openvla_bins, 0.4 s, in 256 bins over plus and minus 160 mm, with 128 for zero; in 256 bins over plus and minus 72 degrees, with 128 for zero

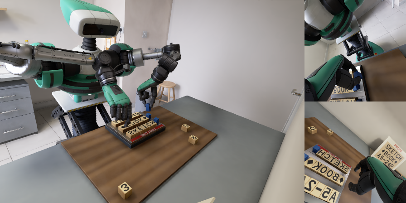R -114 70 629, -9 91 39, 72 34 -61, 24, tips 15 19 124, 15 74 125, 6 43 74, -10 41 66, -22 39 59. L -20 14 799, 2 95 31, 89 12 -43, 5, tips 16 -33 124, 16 -60 126, 7 -45 63, -10 -43 56, -22 -42 51. Base. Camera 429, 10 -91 -41

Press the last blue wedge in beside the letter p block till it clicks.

83 147 74 129 128 128 64 128 128 128 128 128 128 128 128 128 128 128 128 128 128 128 109 129 122 127 151 133 0 128 128 128 128 128 128 128 128 128 128 128 128 128 128 128 128 128 128
